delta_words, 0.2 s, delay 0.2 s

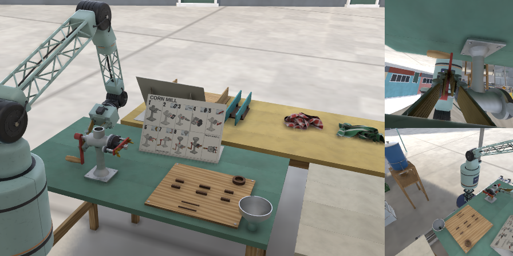R -461 897 1624, -32 38 -87, 94 0 -35, 8. Base. Camera 1010, 2 43 90, 100 -5 0

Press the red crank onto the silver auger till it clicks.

R right 4 up 1 near 1 tipaway 0 close 8 B500500500
